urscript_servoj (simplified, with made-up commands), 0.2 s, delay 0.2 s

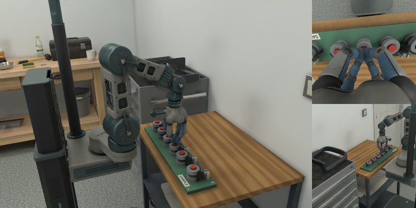R joints 72 -86 -7 134 0 53 -26, 359 -94 96, 0 0 -100, 76 65 0, 1, tips 0 -10 158, 11 0 159, 0 10 159, -10 0 159. Torso joints 503. Base. Camera -38 -1086 714, 28 88 -39, 95 -31 -3
servoj([1.2503, -1.5045, -0.1216, 2.3322, 0.0022, 0.9333, -0.4528])
rq_move(253)
set_thumb([0.000, -0.010, 0.158])
set_index([0.011, 0.000, 0.159])
set_middle([0.000, 0.010, 0.159])
set_ring([-0.010, 0.000, 0.159])
set_torso([0.503])
set_base([0.000, 0.000, 0.0000])

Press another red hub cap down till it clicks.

servoj([1.2459, -1.4963, -0.0867, 2.3590, -0.0052, 0.8711, -0.4513])
rq_move(255)
set_thumb([0.000, -0.004, 0.154])
set_index([0.001, 0.000, 0.153])
set_middle([0.000, -0.001, 0.153])
set_ring([0.001, 0.000, 0.153])
set_base([0.000, 0.000, -0.0005])
